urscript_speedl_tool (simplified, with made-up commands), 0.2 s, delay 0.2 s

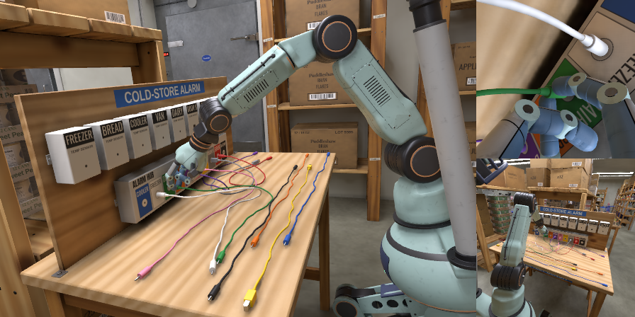R -210 301 873, -56 80 19, -76 -59 25, 18, tips 0 28 102, 11 -1 141, -11 -4 141. Base. Camera 371, -2 26 97, 100 8 0

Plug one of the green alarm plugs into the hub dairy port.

speedl(in_tool([0.000, 0.000, 0.000, 0.00, 0.00, 0.00]), a=5)
rq_move(196)
set_thumb([0.000, 0.000, 0.000])
set_index([0.052, 0.016, 0.005])
set_middle([-0.051, 0.017, 0.004])
set_base([0.000, 0.000, 0.00])
